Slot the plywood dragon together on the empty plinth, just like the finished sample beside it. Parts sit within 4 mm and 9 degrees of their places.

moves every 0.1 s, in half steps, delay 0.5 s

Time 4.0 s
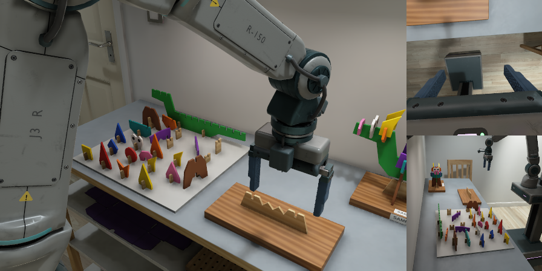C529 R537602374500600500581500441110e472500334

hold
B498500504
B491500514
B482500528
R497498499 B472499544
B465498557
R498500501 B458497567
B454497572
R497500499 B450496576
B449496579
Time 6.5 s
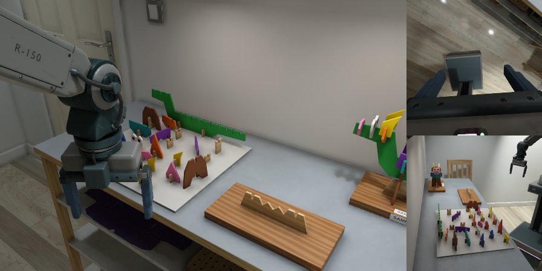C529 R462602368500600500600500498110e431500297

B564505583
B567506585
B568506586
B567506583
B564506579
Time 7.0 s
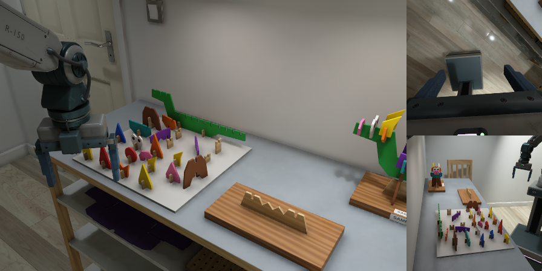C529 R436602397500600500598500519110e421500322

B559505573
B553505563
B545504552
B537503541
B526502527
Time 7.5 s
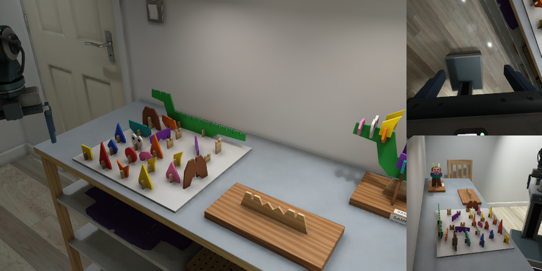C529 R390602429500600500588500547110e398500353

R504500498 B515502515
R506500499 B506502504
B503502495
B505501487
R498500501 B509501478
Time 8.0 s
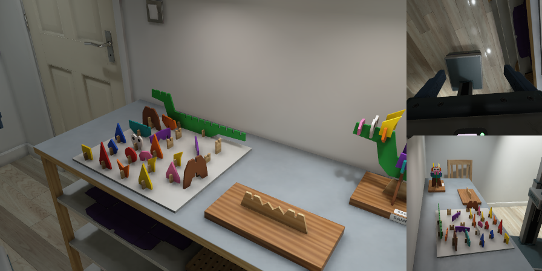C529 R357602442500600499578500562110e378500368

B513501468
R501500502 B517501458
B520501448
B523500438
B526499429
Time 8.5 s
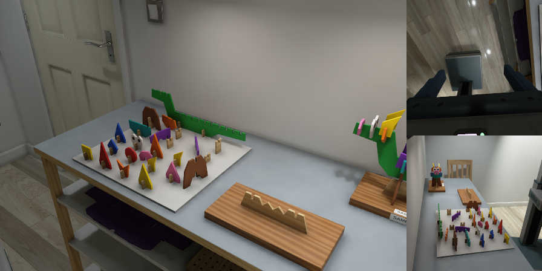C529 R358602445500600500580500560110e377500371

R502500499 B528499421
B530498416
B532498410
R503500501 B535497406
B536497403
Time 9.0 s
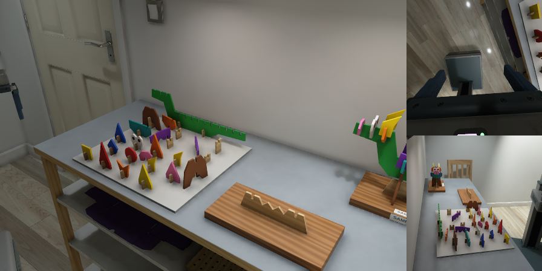C529 R371602459500600500588500547110e378500382

B537496401
B537496401
B537496402
B537495404
B537495405
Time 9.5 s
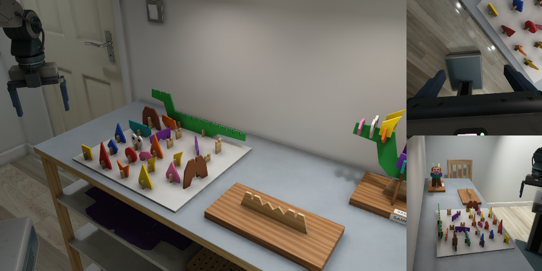C529 R399602475500600500598500521110e384500399

B536495409
B535496416
B533496422
B531496427
B528496432
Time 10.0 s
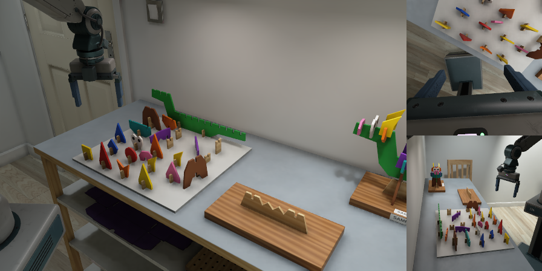C529 R435602483500600500599500488110e397500416

B526497441
R498498501 B523497449
B520498456
B516498462
B513498470
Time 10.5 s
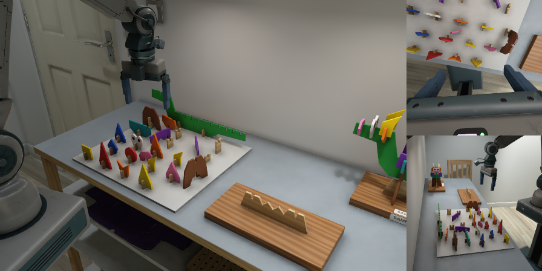C529 R468602480500600500592500461110e412500426

B510498477
R498500501 B506498485
hold
hold
hold
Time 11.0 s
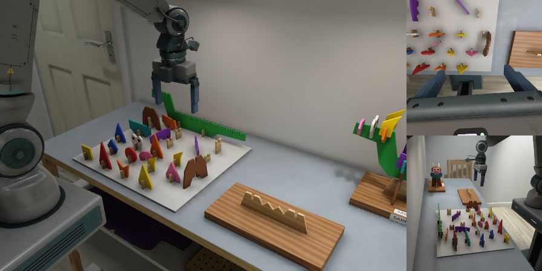C529 R485602475500600500585500447110e422500431

hold
R504512498500504500460 B500500500
R508526494500508500460
R514552492500512500460
R516572491500514500460
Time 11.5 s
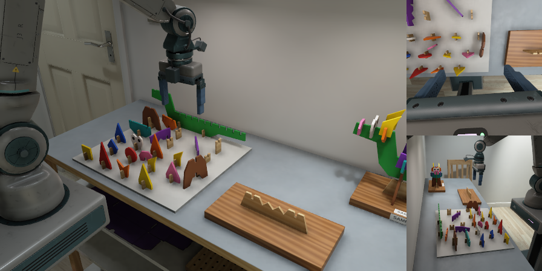C529 R487602474500600500584500445110e423500431

R516586491500514500471
R515592489500514500500
R515590489499514498500
R516582491499514498500
R512562493500512500500
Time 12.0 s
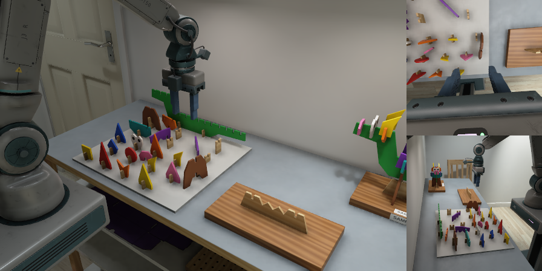C529 R489611473500600500579500439030e428502435

R510542493500510500500
R505522496
hold
hold
R500498500
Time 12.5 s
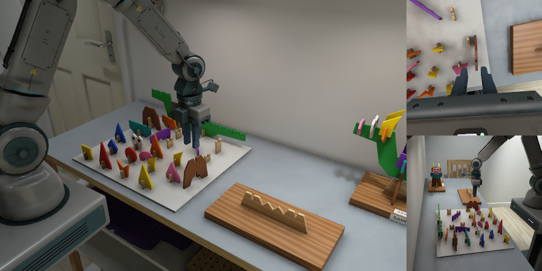C529 R493633471500600499571500430024e440509443

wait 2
R504506505502500499500
R508516509
R508530508501500502500
R504538505
R500542500
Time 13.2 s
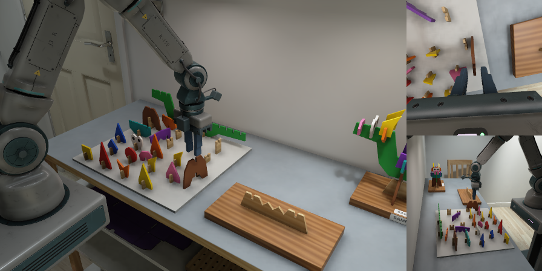C529 R494635470500600499570500428024e442510444

R500540500
R500534500
R500524500
R499512498
hold
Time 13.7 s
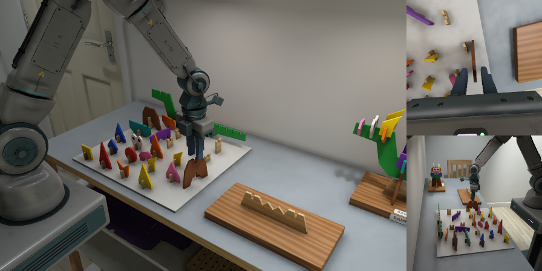C529 R495642472499600500570501428024e447514447

R500500500
R501500502500500500476
hold
R500500500
hold
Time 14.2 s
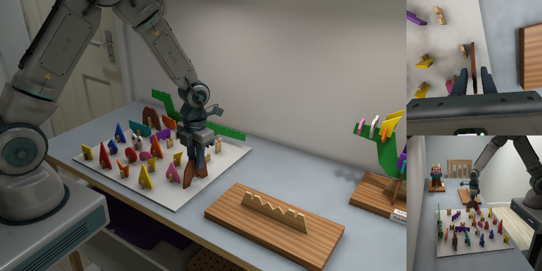C529 R495648471499600500570501428024e450517449

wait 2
R500484500
R501468497
R509452490
R522446480
R546448461500498500500
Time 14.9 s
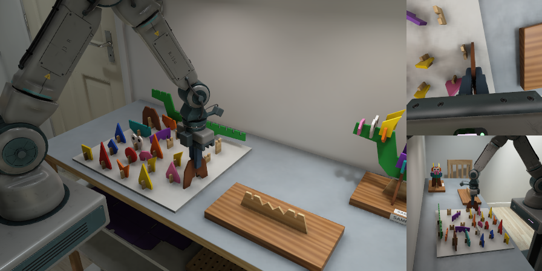C529 R495648472499600500570501428006e450517449

R564456442500496500500
R577466430500494500500
R581472429500494500500
R581476429500494500500
R582478428500494500500
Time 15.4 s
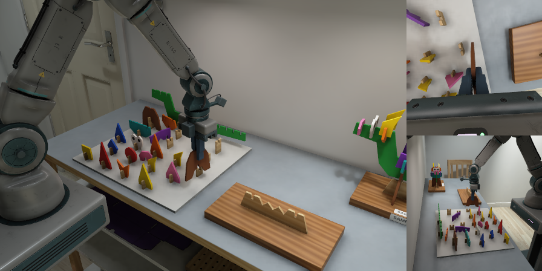C529 R499637468499600500570500429006e446512443

R582482426499494498500
R582482428499494498500
R582484428500494500500
R582486428500494500500
R582490426500494500500
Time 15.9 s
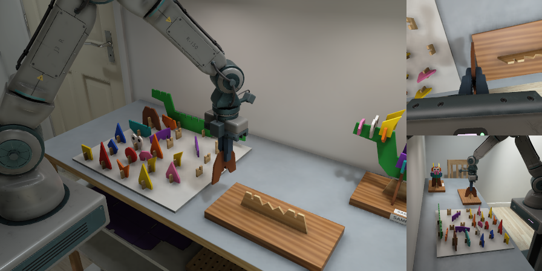C529 R520630450499600501574501433006e454515434

R582492426499494498500
R581500429499494498500
R575510436499494498500
R556524452500496500500
R535534470
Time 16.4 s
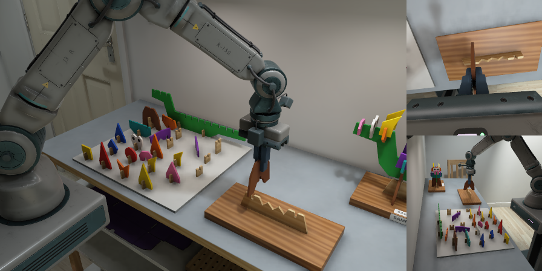C529 R541626431499600501577501437006e466522426

R516540487
R505538496
R500526500
hold
hold
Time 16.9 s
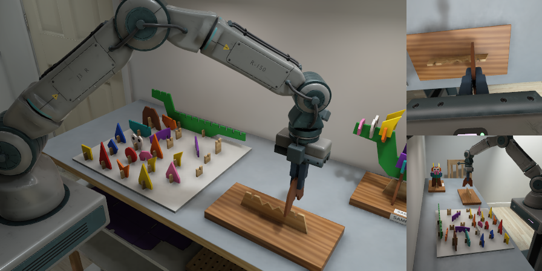C529 R557630417499600501580501440006e478534419

hold
R496504500500498500500
R496510500
R496520500
R497526499
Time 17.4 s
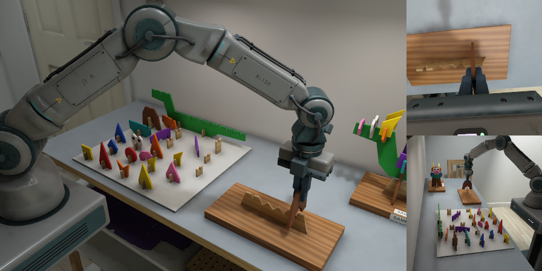C529 R558635417499600501580501440006e479537419

R500528500
R500524500
R500522500
R500520500
R500516500
R500512500
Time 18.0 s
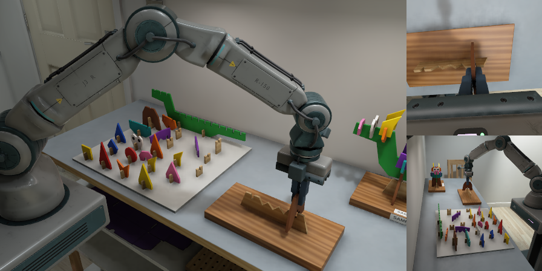C529 R557639417499600501580501441006e480538419

hold
R500506500
hold
hold
R500502500
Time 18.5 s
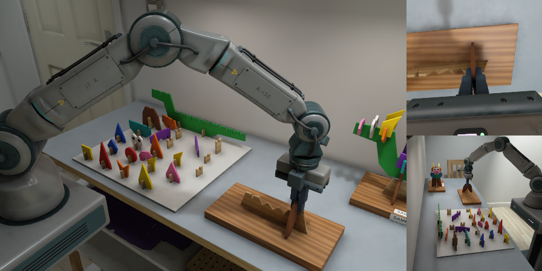C529 R557644417499600500580501441006e482540419

R500500500500500500510
hold
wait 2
R500496500
R500482500
R498466501
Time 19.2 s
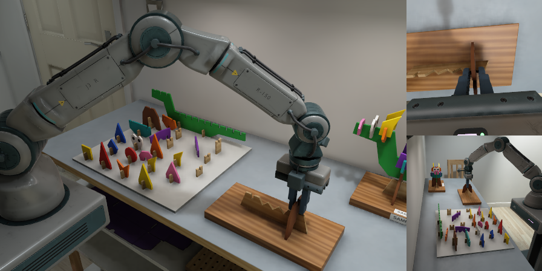C529 R557644417499600500580501441016e482540419

R500450500
R499442503
R490448513
R478460529500498500500
R460472554500486500500
R444480574500474500509
R433488587500468500500
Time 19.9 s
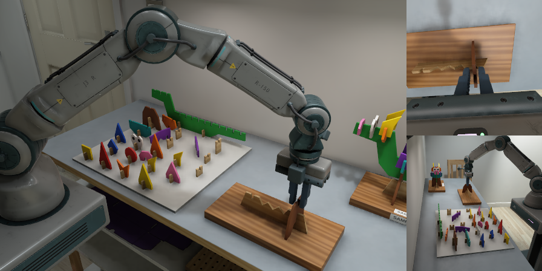C529 R557637417500600500580501441016e479536419

R432492590500468500500
R433494592500468500500
R432496590500470500500
R431498593500470500500
R431500593500472500500
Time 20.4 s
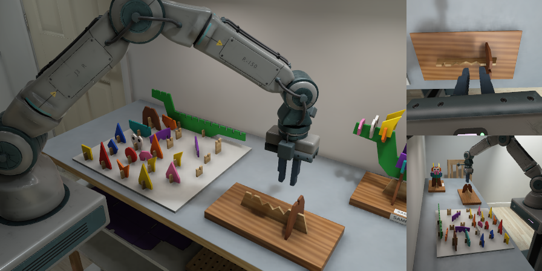C529 R548628429500600500587500450025e470526424

R433500592501472502500
R432500590501472502500
R432502590500472500500
R431502593500472500500
R431502593500472500500
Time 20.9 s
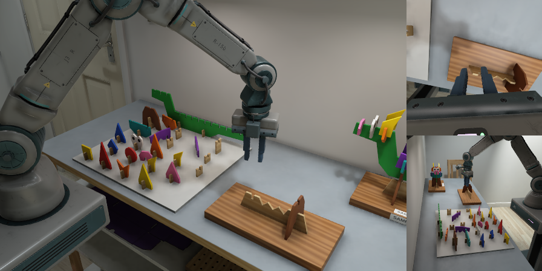C529 R530627452500600500597500476025e459518432

R432502590500472500500
R432502590500472500500
R433502592500474500500
R433502592500474500500
R433504592501472502500
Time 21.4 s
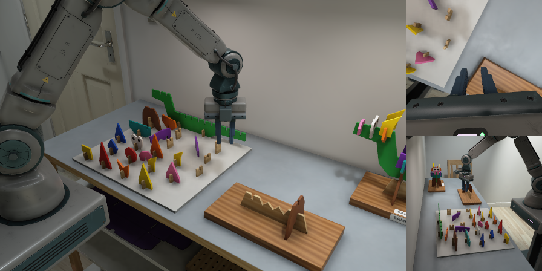C529 R513627475500600500600500501025e452515440

R432504590501472502500
R432504590500472500500
R431504593500472500500
R431504593500472500500
R433506592500472500500
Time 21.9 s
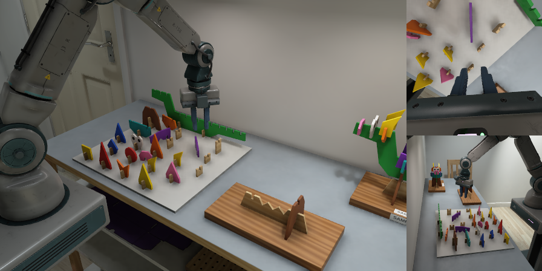C529 R495628498500600500597500525025e446515449

R432506590500472500500
R432508590500472500500
R432508590502470499500
R432510590502470499500
R432510590500468500500
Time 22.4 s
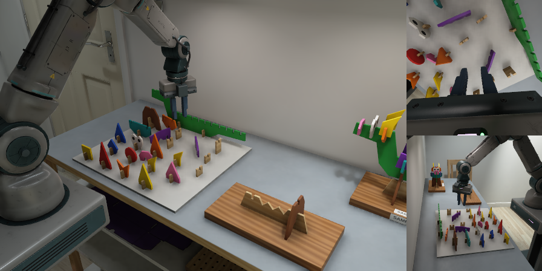C529 R478629521500600500588500548025e443519460

R434514589501468502500
R439520582501470502500
R454524561502482499500
R473524538
R488514518
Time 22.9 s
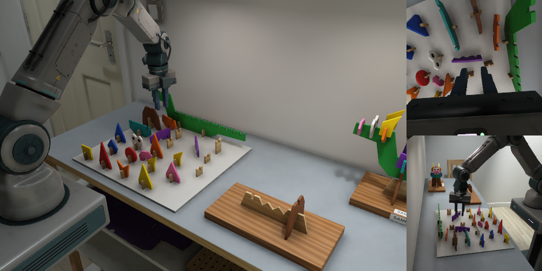C529 R460631544500600500572500569025e439527474

hold
R500500500
hold
hold
hold
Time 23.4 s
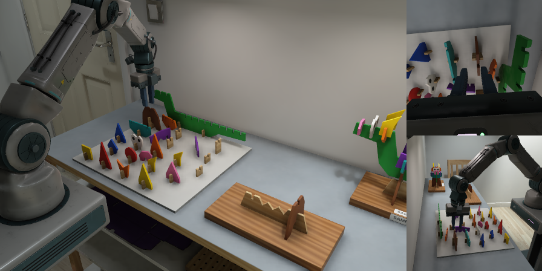C529 R448637560500600500560500580025e436536483

R505506502498500501500
R510512504
R510524504
R505532502
R500536500
R500536500
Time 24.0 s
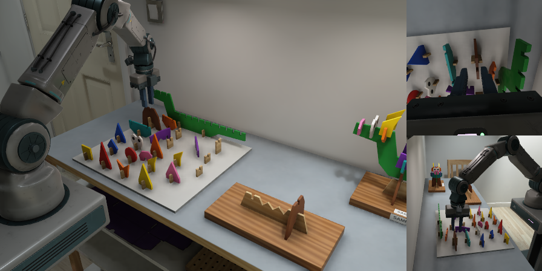C529 R448637561500600500560500580025e436537484

R500528500
R500522500
hold
hold
hold
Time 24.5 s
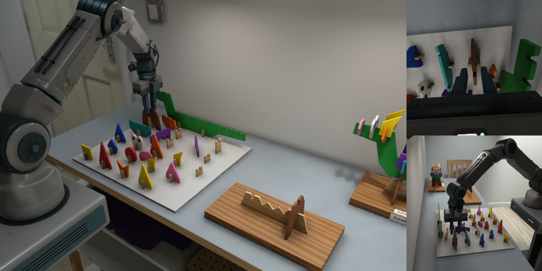C529 R449645561500600499560501580025e437541486

R500500500500500500476
hold
hold
hold
hold
hold
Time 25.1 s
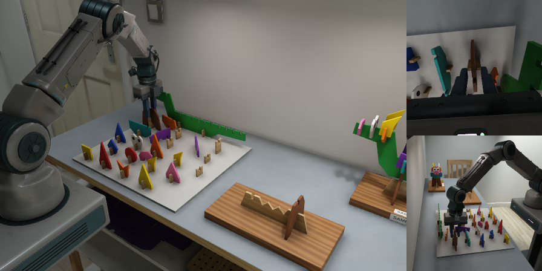C529 R449648561500600500560501580025e437543487

R499482498
R499464498
R501450497
R502450499
R501446502
R501448497
R510452483500502500500
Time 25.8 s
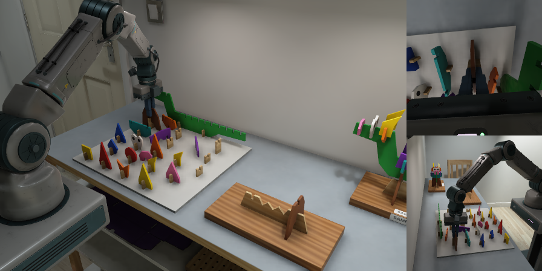C529 R449646561500600500560500580006e437541486

R522460465500506500500
R540468440500518500500
R552476419498532501500
R562482406498538501500
R563484403500538500500
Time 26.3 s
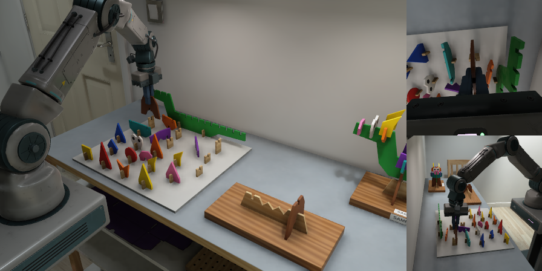C529 R450633561500600500560500580006e436534482

R562486402500538500500
R564486401500536500500
R564488401498536501500
R564490401498534501500
R562492400500534500500
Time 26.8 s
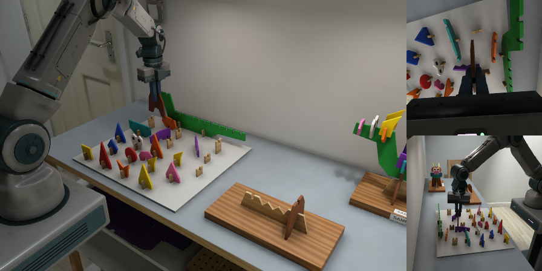C529 R461626543500600499576501565006e439523468

R563490399500534500500
R563490399500534500500
R564492401498534501500
R564494401498534501500
R564494401500534500500
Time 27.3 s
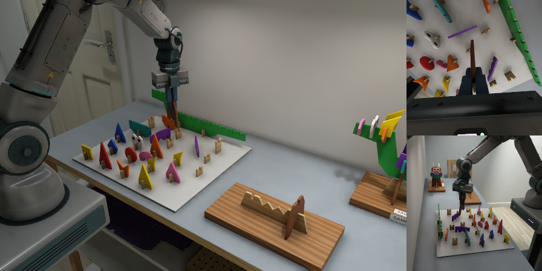C529 R478623518499600499593501538006e441514454

R564494401500534500500
R564496401499532498500
R564498401497534499500
R564498401500534500500
R564498401500534500500
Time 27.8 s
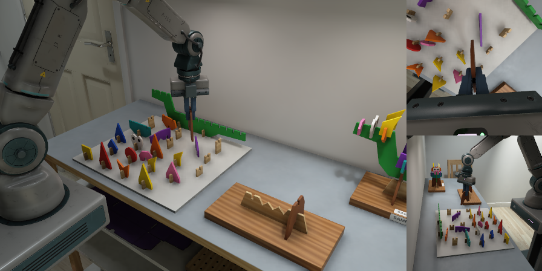C529 R494621492499600500600501508006e443510442

R564502401500536500500
R562506402498538501500
R562510402500538500500
R561518402499538498500
R557528410499536498500
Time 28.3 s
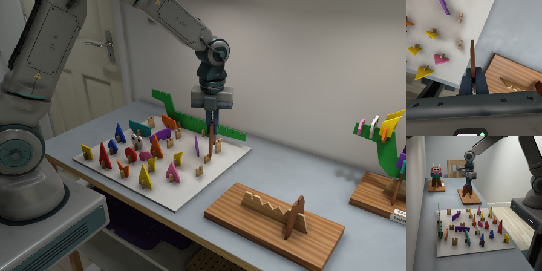C529 R511620467499600500598501478006e447510434

R545542431500526500500
R532554452500512500500
R516556476
R506550493
R499530503
